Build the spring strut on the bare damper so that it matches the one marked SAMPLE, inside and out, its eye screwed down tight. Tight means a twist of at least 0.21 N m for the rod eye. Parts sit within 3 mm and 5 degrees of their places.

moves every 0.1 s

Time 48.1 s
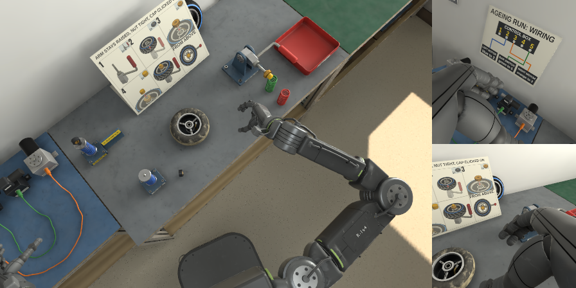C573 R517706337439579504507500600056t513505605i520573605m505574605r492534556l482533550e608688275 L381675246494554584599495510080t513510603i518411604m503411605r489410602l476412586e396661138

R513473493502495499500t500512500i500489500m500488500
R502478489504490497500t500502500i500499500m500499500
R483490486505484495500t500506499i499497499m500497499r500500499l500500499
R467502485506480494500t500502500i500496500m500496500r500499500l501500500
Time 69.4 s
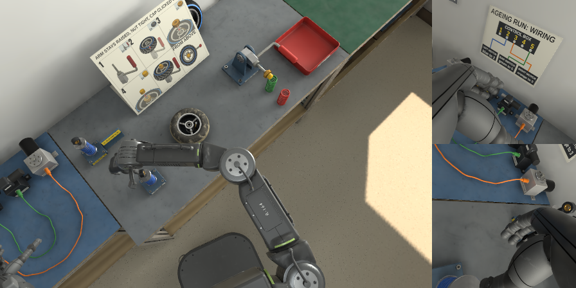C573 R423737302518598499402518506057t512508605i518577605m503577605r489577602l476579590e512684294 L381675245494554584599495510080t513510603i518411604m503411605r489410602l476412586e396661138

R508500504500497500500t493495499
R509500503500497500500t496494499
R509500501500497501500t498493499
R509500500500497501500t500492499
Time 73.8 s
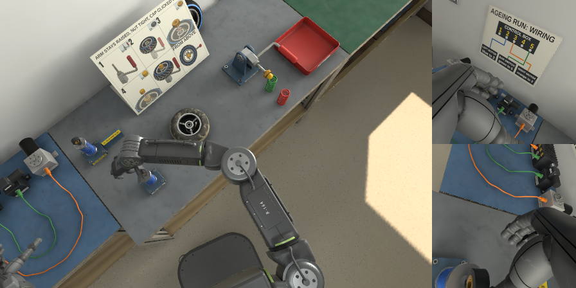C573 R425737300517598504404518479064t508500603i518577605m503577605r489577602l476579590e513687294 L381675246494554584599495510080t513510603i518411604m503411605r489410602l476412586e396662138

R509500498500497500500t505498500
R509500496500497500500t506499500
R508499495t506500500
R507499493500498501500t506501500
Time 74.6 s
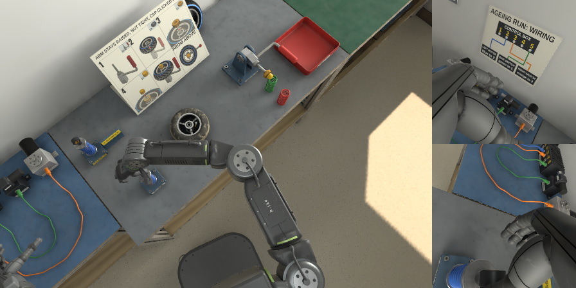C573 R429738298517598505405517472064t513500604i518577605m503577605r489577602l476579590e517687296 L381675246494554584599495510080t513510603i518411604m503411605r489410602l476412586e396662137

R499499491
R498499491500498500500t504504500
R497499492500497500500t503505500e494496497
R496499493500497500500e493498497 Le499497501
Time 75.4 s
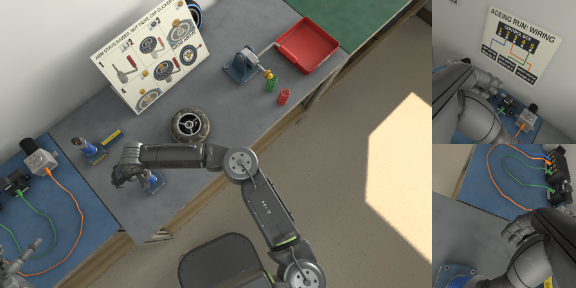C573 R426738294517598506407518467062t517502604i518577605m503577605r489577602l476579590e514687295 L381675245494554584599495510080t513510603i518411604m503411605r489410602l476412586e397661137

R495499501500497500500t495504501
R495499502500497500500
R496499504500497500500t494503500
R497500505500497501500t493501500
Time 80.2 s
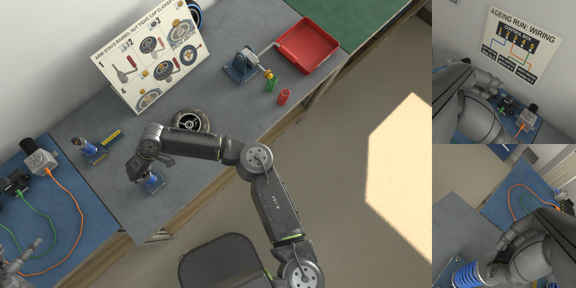C573 R436736298500600500425500434017t513525605i518555605m503552605r489552603l477554592e524695299 L381675245494554584599495510080t513510603i518411604m503411605r489410602l476412586e397661137

Rt499505500i500496500m500495500r500494500l500495500
Rt500505500i500496500m500499500r500499499l500495500
R502500500t500505500i500495500l500495500
R502500500500502500500t500500499i500497500l500495500
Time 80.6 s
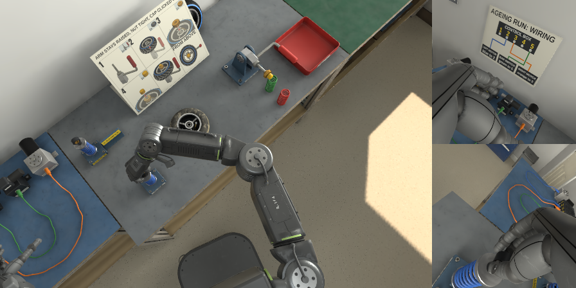C573 R436736298500600500425500434010t512528605i518551606m503551606r489551602l477547592e524694299 L381675245494554584599495510080t513510603i518411604m503411605r489410602l476412586e397661137

R501500499500508501500t501511496i500495498m500495498r501497499l500498500
R501500499500516500500t502522491i499489496m500491497
R500500499500526500500t504532484i499484493m501489496r501495498e518492505
R500499499500533500500t504530485r500495498
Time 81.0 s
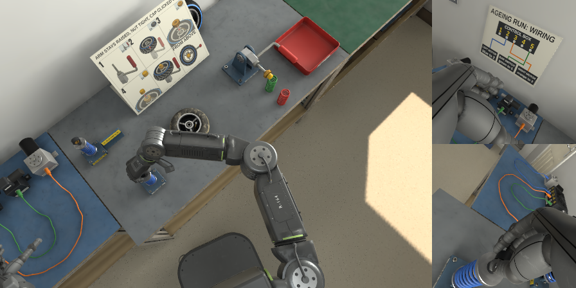C573 R436736298500600500414501450005t514532604i519548605m503550606r490549602l477546592e527694300 L381675245494554584599495510080t513510603i518411604m503411605r489410602l476412586e397661137

R499500499500537501500t504531483i498483492m501489495r500495498
R498499498499539501500t502529484i498486493m501487493e513479503
R498499499499539501500m501486493
R498498501499540501500t501527485
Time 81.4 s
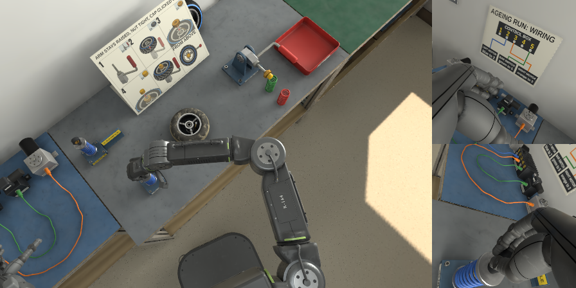C573 R435736297500600500400500490002t515533603i519545603m503551606r489548601l477546592e532688301 L381675245494554584599495510080t513510603i518411604m503411605r489410602l476412586e397661137

R498498500500540500500t500523488i498492496m501486493r500498500
R498499500500540500500t499520491i497495498m501487494
R498499501500540500500t500523488i498493497m500486493r501496499
R499499502500540501500t502527486i499492497m500484493r501494498
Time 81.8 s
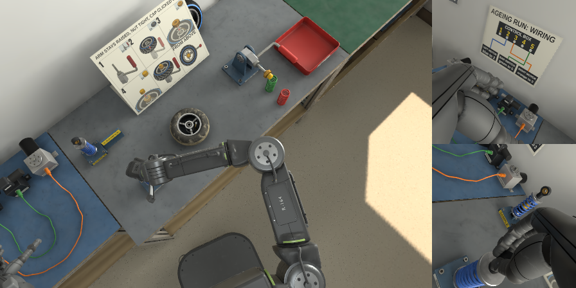C573 R434736297500600500406500534004t512532604i518544603m503551606r489551603l477546592e531681301 L381675245494554584599495510080t513510603i518411604m503411605r489410602l476412586e396661137

R499499503500540501500t504529484i499491496m500484492r501493497e480491494
R499499504500540500500i499493496
R499499504500541500500t505530484
R500499504500539500500i499494497e472495490
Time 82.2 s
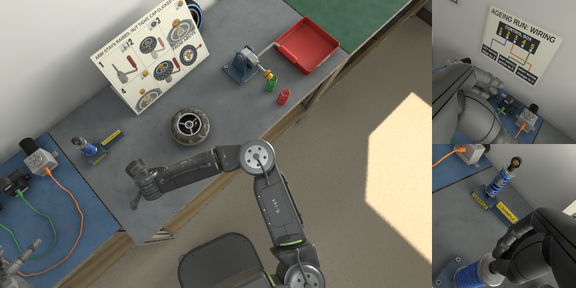C573 R433736297500600500429500571003t511531604i518541602m502551605r489552603l477546592e524679299 L381675245494554584599495510080t513510603i518411604m503411605r489410602l476412586e396661138

R501499504500534500500t506531483i499496498e474490489
R502499504500527500500i499499500e478485489
R503500504500518500500
Rt509532482i500501500
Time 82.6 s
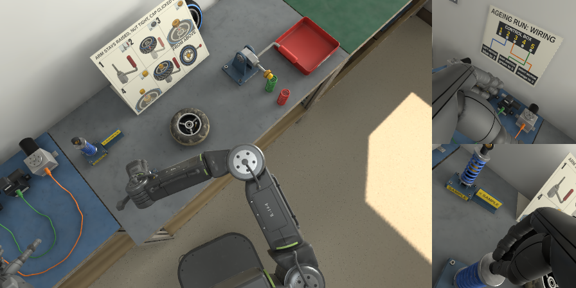C573 R432736298499600500450499586003t508530604i517540601m502551606r489554603l477546592e518675296 L380675245494554584599495510080t513510603i518411604m503411605r489410602l476412586e396661138

hold
Rt510533482i500502501r501489496
hold
Rt510530485m502487493r501491497
R504499503t504514495i500501500m501493497r500495499
Rt499500500i500500499m499500500r499500500e497496498
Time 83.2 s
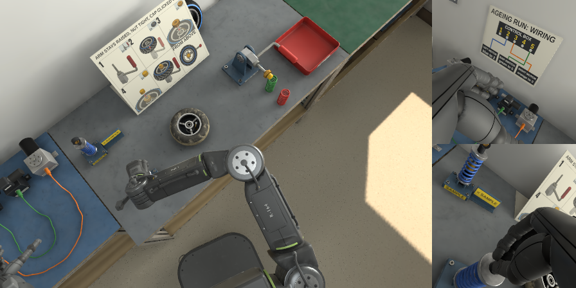C573 R432736298499600500452499588003t509530604i518540601m502551606r489554603l477546592e517675295 L381675245494554584599495510080t513510603i518411604m503411605r489410602l476412586e396661138

Rt500499500i500501500m499501500r500501500l500501500
Rt500499500i500503500m500502500r500502500l500502500
R504498502500501499500t501499499i500504501m500503500r501502500l500503500
Rt501497499i500507501m500505500r500504499l500505500
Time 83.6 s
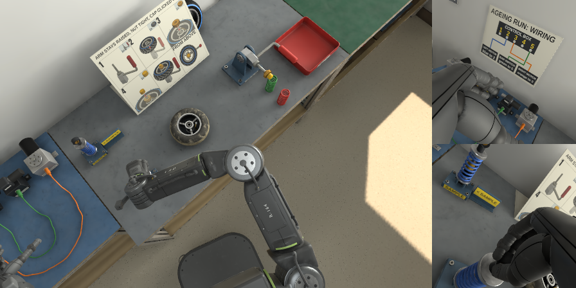C573 R432736298499600500453500588007t508527604i518540600m502553606r489556604l477548592e517674295 L381675245494554584599495510080t513510603i518411604m503411605r489410602l476412586e396661138

Rt503490500i501518504m500510500r500507499l499512500
R504498503t503487501i501529505m501513500r500508499l500518500
Ri500532505m501508500
Rt502495500i499524501
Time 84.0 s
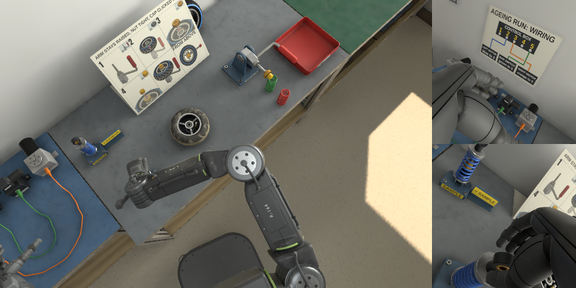C573 R433736299500600500453499588037t511516604i519565605m502565606r489564602l476564592e517674295 L381675246494554584599495510080t513510603i518411604m503411605r489410602l476412586e396661138

Ri499503500m501500500
Ri500493500
hold
hold
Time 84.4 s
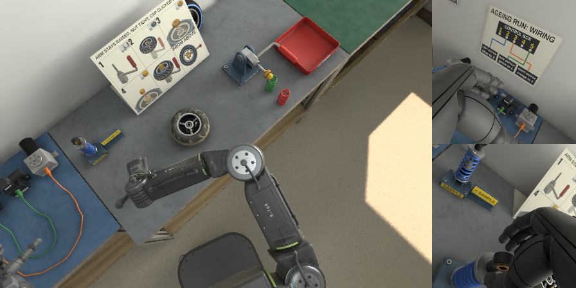C573 R433736299500600500453500588039t512514604i518566605m503565606r489565602l476567592e517674295 L381675245494554584599495510080t513510603i518411604m503411605r489410602l476412586e397661137

R502488500e501486497
R503476501499500501500t500497500i500502500m500503499r500503500l500503500e502476495
R507467507498500503500t500491500i500508500m500508499r500509500l500509500e513473498
R513466515497500507500t500486500i500514500m500514499r500514500l501510499e526481505
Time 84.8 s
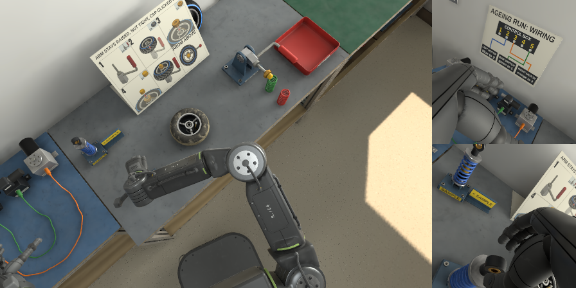C573 R433730299499600499453500588043t512512604i518567605m503568605r489568602l476571592e518668294 L381675246494554584599495510080t513510603i518411604m503411605r489410602l476412586e397661137

R522472529494500512500t500487500m500512500l501508498e544493513
R530479541491500517500l500505498
R535485548490500519500
R535488547490500520500
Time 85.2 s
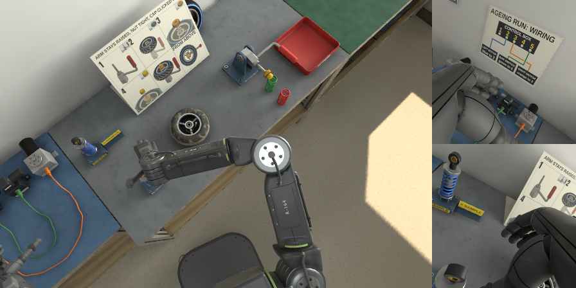C573 R440723310484598491453500588067t512499604i518579605m503579605r489579602l477578591e534668299 L381675246494554584599495510080t513510603i518411604m503411605r489410602l476412586e396661137

R529490539492500517500r500501500
R522493529494500513500
R513495517496500508500
R507498508l500502499
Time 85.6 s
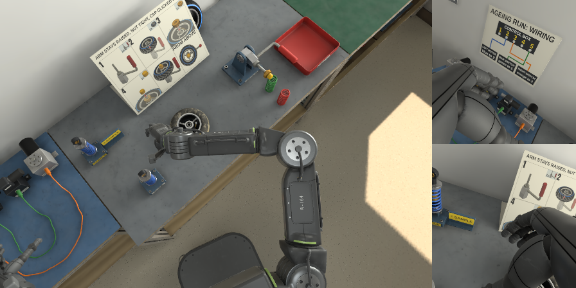C573 R447720321468593483453500588068t512499604i518579605m503580605r489580602l477579590e548673302 L381675246494554584599495510080t513510603i518411604m503411605r489410602l476412586e397661137

hold
R502499501
hold
hold
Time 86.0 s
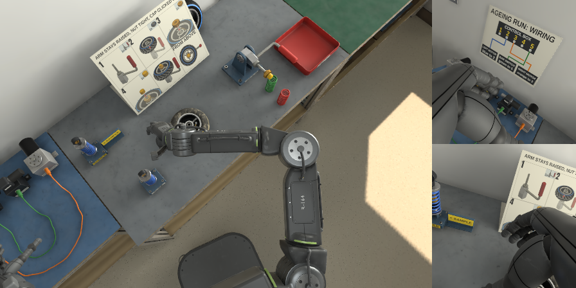C573 R448720322467593482453500588068t512499604i518579605m503580605r489580602l477578590e549673302 L381675246494554584599495510080t513510603i518411604m503411605r489410602l476412586e397661137

hold
hold
hold
hold
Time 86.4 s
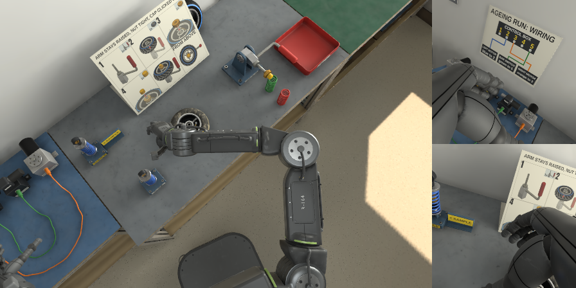C573 R448720322467593482453500588068t512499604i518579605m503580605r489580602l477578590e549673302 L381675246494554584599495510080t513510603i518411604m503411605r489410602l476412586e397661137

hold
hold
hold
hold
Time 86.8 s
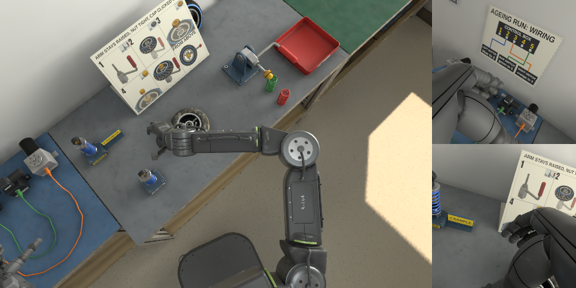C573 R448720322467593482453500588068t512499604i518579605m503580605r489580602l477578590e549673302 L381675246494554584599495510080t513510603i518411604m503411605r489410602l476412586e397661137

done
